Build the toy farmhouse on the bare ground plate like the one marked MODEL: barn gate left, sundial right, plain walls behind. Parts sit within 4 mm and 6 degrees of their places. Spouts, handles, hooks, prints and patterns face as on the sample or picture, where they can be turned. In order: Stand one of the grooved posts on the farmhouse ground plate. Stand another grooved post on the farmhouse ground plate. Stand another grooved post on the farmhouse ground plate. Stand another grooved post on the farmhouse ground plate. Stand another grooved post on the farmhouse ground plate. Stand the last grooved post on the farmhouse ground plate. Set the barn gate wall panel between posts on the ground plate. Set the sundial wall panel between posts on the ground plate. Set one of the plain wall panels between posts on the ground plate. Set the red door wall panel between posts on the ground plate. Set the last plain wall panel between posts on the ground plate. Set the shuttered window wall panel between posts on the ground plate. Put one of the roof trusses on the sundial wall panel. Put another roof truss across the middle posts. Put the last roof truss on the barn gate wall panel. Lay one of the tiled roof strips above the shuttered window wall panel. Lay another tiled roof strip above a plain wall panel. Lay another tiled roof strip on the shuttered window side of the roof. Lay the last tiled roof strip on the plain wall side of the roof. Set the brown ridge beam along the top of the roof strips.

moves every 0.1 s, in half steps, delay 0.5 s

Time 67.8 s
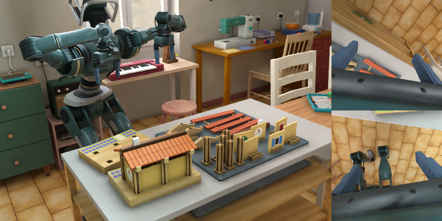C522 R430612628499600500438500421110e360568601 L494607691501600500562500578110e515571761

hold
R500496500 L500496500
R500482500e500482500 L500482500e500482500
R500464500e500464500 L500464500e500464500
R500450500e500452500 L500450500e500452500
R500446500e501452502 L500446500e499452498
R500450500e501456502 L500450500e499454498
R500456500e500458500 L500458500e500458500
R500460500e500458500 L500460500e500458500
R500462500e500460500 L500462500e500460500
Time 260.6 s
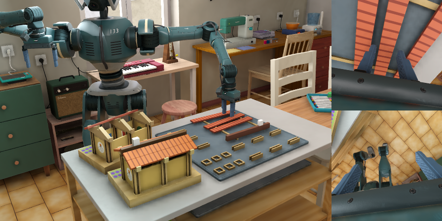C522 R362591619500600501400500502110e299548658 L570665641501600499442501582042e553574706

hold
hold
L502500499500500500460
L502500499500500500460
L500500500500500500463
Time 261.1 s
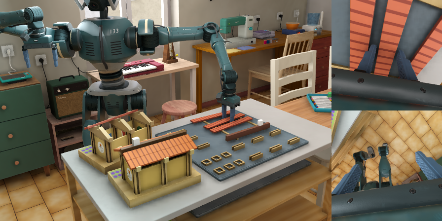C522 R362591619500600501400500502110e299548658 L570673641501600500443500582042e554575701

hold
hold
hold
L500484500e499502511
L497464497e497502524
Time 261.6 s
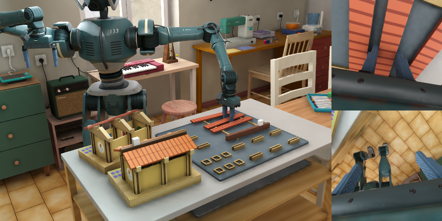C522 R362591619500600501400500502110e299548658 L570673641501600500443501582032e554575701

L485438489
L468422478504498502500
L449420462505498503500
L433430449507498505500
L422440443507498508500
L418448441507498508500
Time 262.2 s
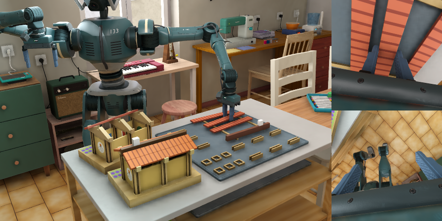C522 R362591619500600501400500502110e299548658 L569666640501600500443501582032e553575705

L415454441507498508500
L414456439508498506500
L413458438508498506500
L413460438508496506500
L413462438507496508500
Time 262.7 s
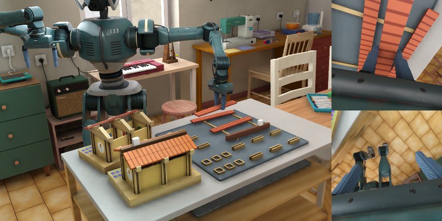C522 R362591619500600501400500502110e299548658 L554649629497600504441495581032e554575698

L414464437507498508500
Re502500499 L414464437508498506500e479494408
L413464438508496506500
L411464436507496508500
L413468438507498508500
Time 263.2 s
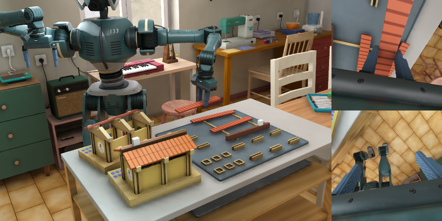C522 R362591619500600501400500502110e299548658 L531638613491599511440486579032e554577678

L414470437508498506500
L415472438508496506500
L414474437507496508500
L415476438505498506500
L415480438507498505500
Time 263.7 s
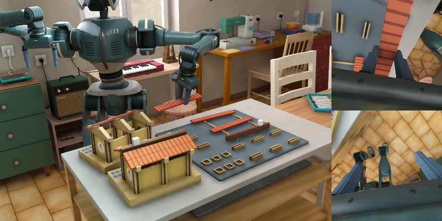C522 R362591619500600501400500502110e299548658 L505627595484597518439476576032e546576654

L415486438507498505500e420490431
L417494440505496506500
L421506441505496506500
L429528448507498505500
L441546456
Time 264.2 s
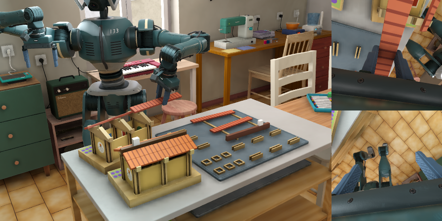C522 R362591619500600501400500502110e299548658 L483621579478594525439467572032e529575632

L465550475501498502500
L488542489
L500524497
hold
hold
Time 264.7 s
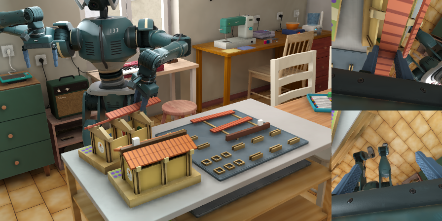C522 R362592619500600501400500502110e299547658 L463625565473592530439460568032e506576618

L501500502
hold
hold
hold
L498514501
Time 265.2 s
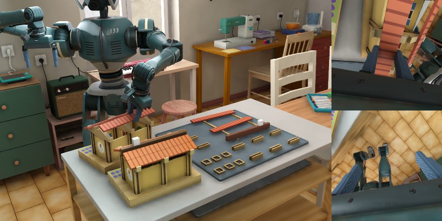C522 R362591619500600501400500502110e299547658 L461630563473591530439460568032e503579617

L498528501500502500500
L500536503
L498532501
L500526500498500501500
L500520500
hold
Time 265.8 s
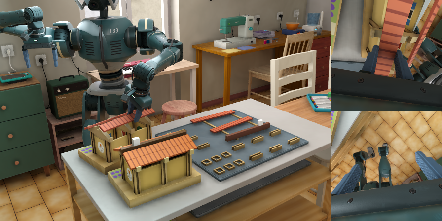C522 R362591619500600501400500502110e299547658 L461633564473591530439459568032e503580617

L500502500
hold
hold
L500502500500500500510
hold
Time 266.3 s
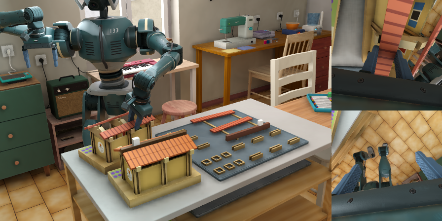C522 R362591619500600501400500502110e299547658 L461639564472591530440459569032e503583618

hold
hold
hold
hold
L506484495500500500504
L515470493
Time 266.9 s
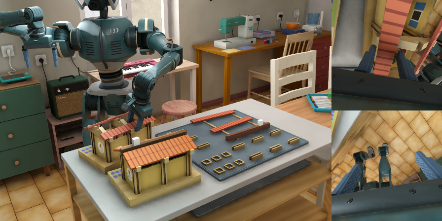C522 R362591619500600501400500502110e299547658 L461640564473591530440460569042e503583618

L540458500499500498500
L568460515496502495500
L590474531493502495500
L598494547492504494500
L599510554492504494500
L595518556492504494500
L595522558492504494500
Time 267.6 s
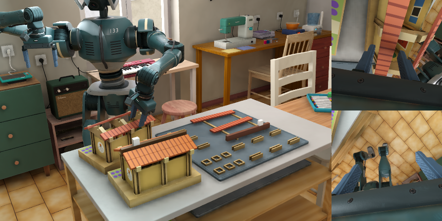C522 R362591619500600501400500502110e299547658 L471631565475593528439462570046e509580620

L595524558492504494500
L592524558492504494500
L592526558492504494500
L592530558492504494500
L592530558492504494500
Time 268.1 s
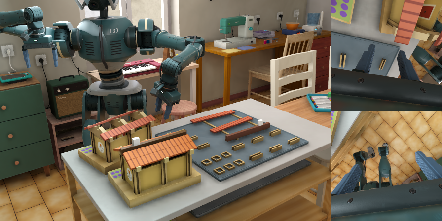C522 R362591619500600501400500502110e299547658 L497635579481596521440472575046e533579636

L589530558492504494500
L590530559492504491500
L590530559492504491500
L590528559492504494500
L592530558492504494500
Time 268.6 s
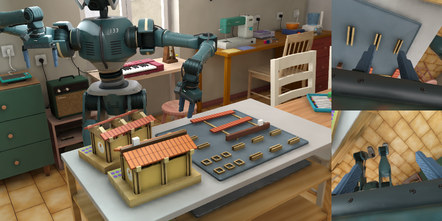C522 R362591619500600501400500502110e299547658 L519641593486598514441481578046e547580657

L591530557491504492500
L588532556492502491500
L584534555493502492500e503494556
L577542550493504492500e502498543
L568548542493504495500e502498530
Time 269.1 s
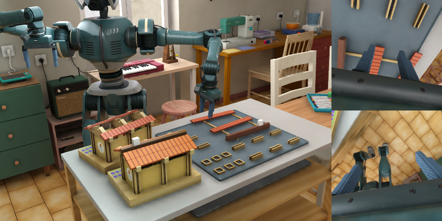C522 R362591619500600501400500502110e299547658 L543649608493600507443491582046e554578678

L546544529495502497500e500498513
L524536516e503502500
L507520505e502502496
Le502502496
hold
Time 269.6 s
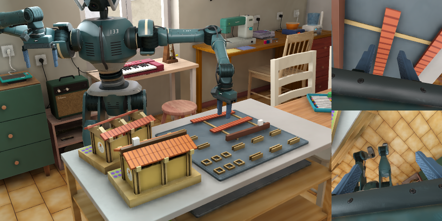C522 R362591619500600501400500502110e299548658 L564660622500600500445500584046e555576691

L500500500
L500502500
L500508500
L500516500502500499500
L500526500
L500534500
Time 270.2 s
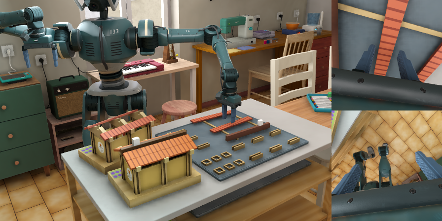C522 R362591619500600501400500502110e299548658 L567665624501600499445501584046e555577691

L500530500
L500522500
L500510500
L500504500
hold
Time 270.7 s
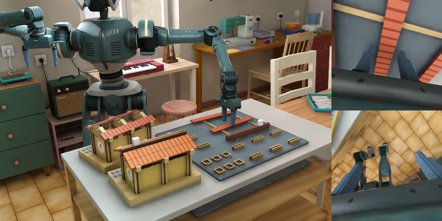C522 R362591619500600501400500502110e299548658 L567670624501600500445501584046e555578688

hold
L500500500500500500460
L500500500500500500460
L500500500500500500460
L500500500500500500465
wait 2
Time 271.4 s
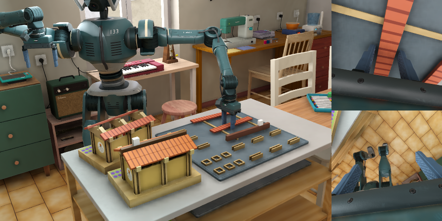C522 R362591619500600501400500502110e299548658 L567673624501600500445501584046e555578687

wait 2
L500484500
L499464498
L493436495
L484414493
L466406485499498498500
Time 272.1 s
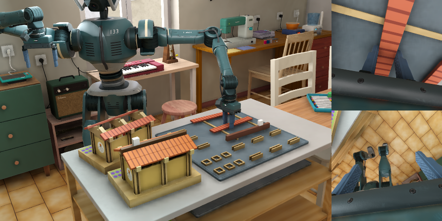C522 R362591619500600501400500502110e299548658 L567673624501600500445501584032e555578687

Re499500498 L445412476495498497500e498500520
L429424469495498497500
L421432463495498497500
L415444462496496495500
L411450460495496494500
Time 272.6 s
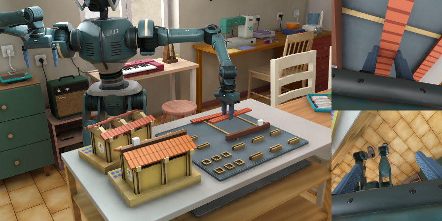C522 R362591619500600501400500502110e299548658 L562653621502600499445502583032e555575693

L407458459493498495500
L405462457493498495500
L404466459493496495500
L404468459493496495500
L404472459492498494500
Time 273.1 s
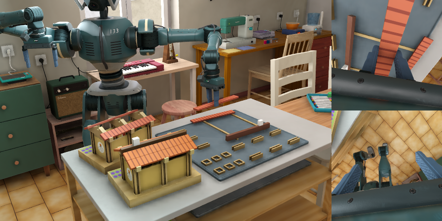C522 R362591619500600501400500502110e299548658 L543638613507600494443509581032e555576690

L403474457492498494500
L403476457493496495500e470494407
L401476455493496495500e462490403
L404478456492496494500e455492404
L403480457492498494500e445494408
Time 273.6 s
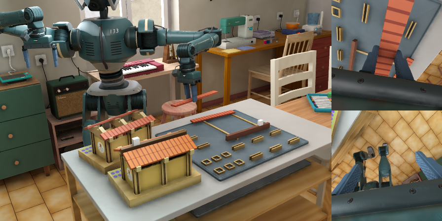C522 R362591619500600501400500502110e299548658 L518629602512598488441517579032e552577672

L405480457493498495500e437488411
L405480457493498495500
L407482459490496495500
L407486459490496495500
L407488459492498494500
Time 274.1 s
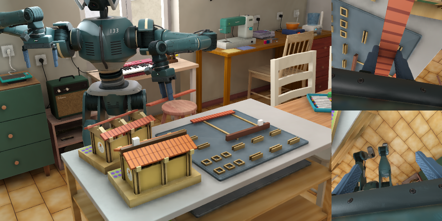C522 R362591619500600501400500502110e299548658 L492623590518597481440526576032e541576647

L407490459493498495500
L410496459492498497500
L412502459492498497500
L418514462492498497500
L425526467493498495500
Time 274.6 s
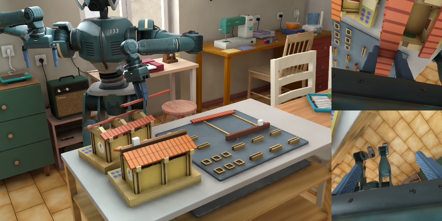C522 R362591619500600501400500502110e299548658 L464619578524594475439534572032e521573627

L451536479495498497500
L478534490
L497522497
hold
hold
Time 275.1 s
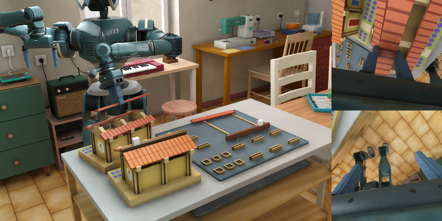C522 R362591619500600501400500502110e299548658 L443622569528591470439541568032e498573616

hold
hold
L501514502
L501528502
L501534502
L500532500
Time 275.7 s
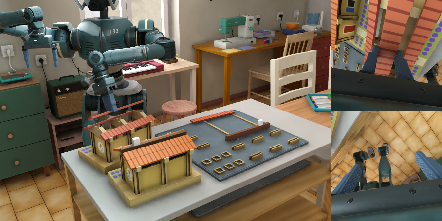C522 R362591619500600501400500502110e299548658 L441626568528591469439542567032e495576615

L500528500
L500520500
L500508500
hold
hold
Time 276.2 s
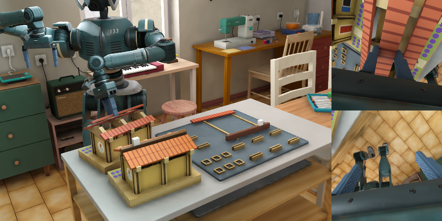C522 R362591619500600501400500502110e299548658 L442632568528591469439542567032e495579615

L500500500500500500510
L500500500500500500505
hold
hold
hold
hold
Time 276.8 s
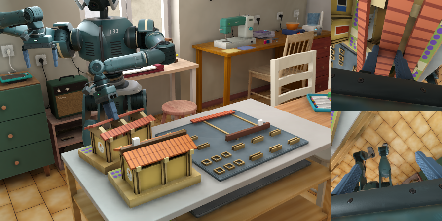C522 R362591619500600501400500502110e299548658 L442635568528591470439542567033e495580615

L495486504
L493468511
L497440527501500502500
L512426542504502502500
L546438553507504502500e558462519
L577466556508506503500e587460534
L597496554510506505500e604474548
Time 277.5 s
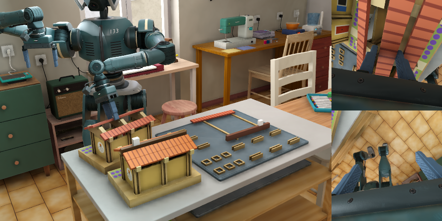C522 R362591619500600501400500502110e299548658 L441632569528591469439542567037e495579615

L604514551510506505500e608496558
L604524545511506504500e602516563
L602528542511506504500e594520570
L600530543510506505500e589514579
L600532546510506505500
